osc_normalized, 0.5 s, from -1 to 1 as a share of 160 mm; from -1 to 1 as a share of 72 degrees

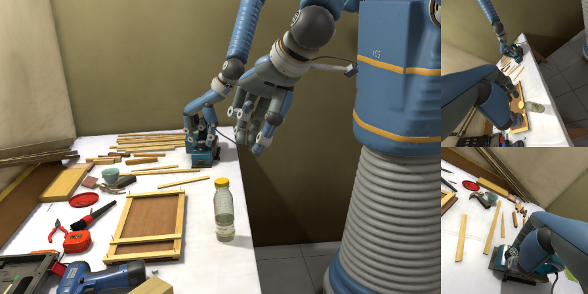R 781 -147 98, 0 -1 -100, 92 -39 0, 14, tips 27 46 198, 29 102 200, 11 70 108, -19 66 95. L 683 475 298, 38 7 -92, -17 98 0, 51, tips 27 -36 198, 41 -113 200, 11 -113 200, -18 -65 107. Camera 848 1406 632, -9 -94 -34, -99 11 -7

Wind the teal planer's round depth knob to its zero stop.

[0.008, 0.007, -0.004, -0.002, -0.006, 0.441, 1.00, 0.000, 0.000, 0.000, 0.000, 0.000, 0.000, 0.001, 0.007, -0.029, 0.000, 0.014, -0.022, 0.000, 0.000, 0.000, 0.000, 0.000, 0.000, 0.34, 0.000, 0.000, 0.000, 0.000, 0.000, 0.000, 0.000, 0.000, 0.000, 0.000, 0.000, 0.000]
